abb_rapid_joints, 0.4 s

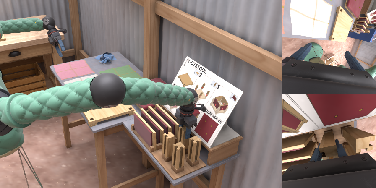R joints -52 136 27 86 123 -61 19, 848 -496 129, 0 0 -100, -1 -100 0, 40. L joints 79 94 -71 124 -54 69 -152, 550 437 251, 13 -64 -76, -1 -77 64, 110. Torso joints 593. Base. Camera 69 -1431 1103, 42 74 -53, 87 -49 1
T_ROB_R: MoveAbsJ [-51.6,135.7,26.6,86.3,122.7,-60.9,18.9], vmax, fine, tool0;
T_ROB_R: g_MoveTo 39.5;
T_ROB_L: MoveAbsJ [79.3,94.5,-71.3,124.0,-53.6,69.2,-152.2], vmax, fine, tool0;
T_ROB_L: g_MoveTo 110.0;
Set_torso [593.3];
Set_base [0.0,0.0,0.0];

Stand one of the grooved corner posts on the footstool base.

T_ROB_R: MoveAbsJ [-47.9,135.9,26.5,86.1,124.3,-64.5,18.1], vmax, fine, tool0;
T_ROB_R: g_MoveTo 29.7;
T_ROB_L: MoveAbsJ [79.3,94.5,-71.3,124.0,-53.6,69.2,-152.3], vmax, fine, tool0;
